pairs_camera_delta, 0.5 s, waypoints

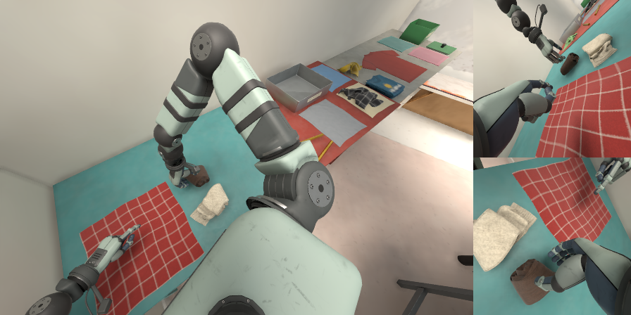R -188 86 638, 36 18 91, -66 74 11, 43, tips 13 12 105, 18 67 105, 3 67 106, -10 67 102. L -354 281 524, 7 22 97, -21 96 -20, 0, tips 27 -66 79, 24 -92 102, 5 -34 53, -8 -32 49. Base. Head -52 58. Camera 1491, 0 -53 -85

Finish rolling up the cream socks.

R: position x=+57 y=+9 z=-12 rotation rx=-8.4 ry=-7.2 rz=+8.0 grip=+12 thumb thumb_x=+0 thumb_y=-7 thumb_z=+0 index index_x=+0 index_y=+5 index_z=+0 middle middle_x=+0 middle_y=+6 middle_z=+0 ring ring_x=+0 ring_y=+5 ring_z=+0 | L: position x=-1 y=+0 z=+0 rotation rx=-0.2 ry=-0.3 rz=-0.3 grip=+1 thumb thumb_x=+0 thumb_y=+0 thumb_z=+0 index index_x=+0 index_y=+1 index_z=+1 middle middle_x=+0 middle_y=+0 middle_z=+0 ring ring_x=+0 ring_y=+0 ring_z=+0 | base forward=+0 left=+0 turn_left=+0.0
